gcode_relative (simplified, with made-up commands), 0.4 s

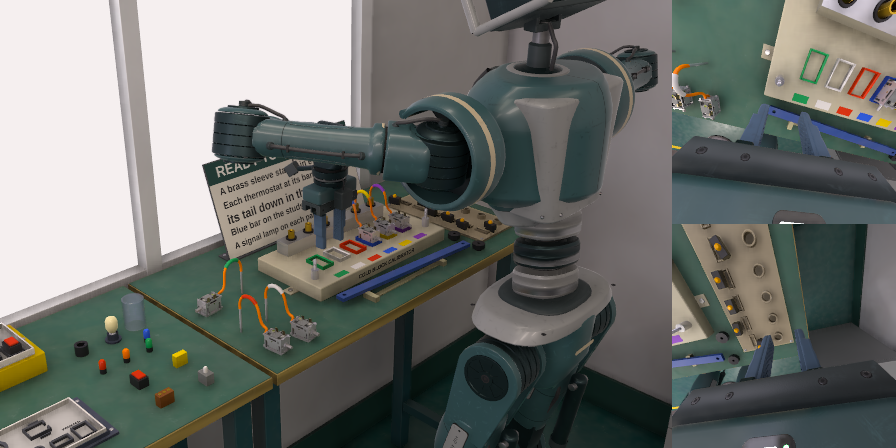R 370 -402 127, 0 0 -100, 0 -100 0, 31. L 376 140 121, 0 0 -100, 6 -100 0, 42. Base. Camera -692 1211 849, 64 -65 -42, -71 -70 0

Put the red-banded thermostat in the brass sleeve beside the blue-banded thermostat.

T2 G91 G1 X-30.8 Y88.3 Z-0.3 A-0.1 B0.0 C1.8 S41.9
